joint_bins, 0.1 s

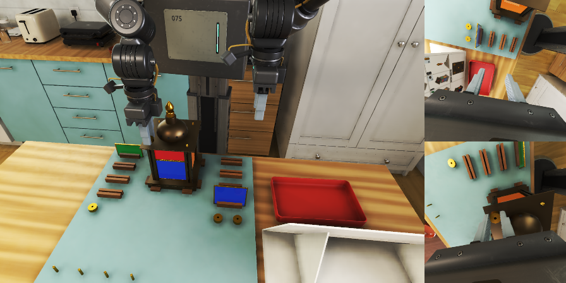R joints 125 -1 -129 96 -47 31 -88, 515 -42 196, 0 0 -100, -100 -8 0, 22. L joints 134 32 -117 117 -72 31 86, 459 239 284, 0 0 -100, -100 -9 0, 46. Torso joints 781. Base. Camera 1005 224 610, -77 -14 -63, -19 98 1

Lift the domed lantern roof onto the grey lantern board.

128 128 128 128 128 128 89 30 128 128 128 128 128 128 128 106 128 128 128 128
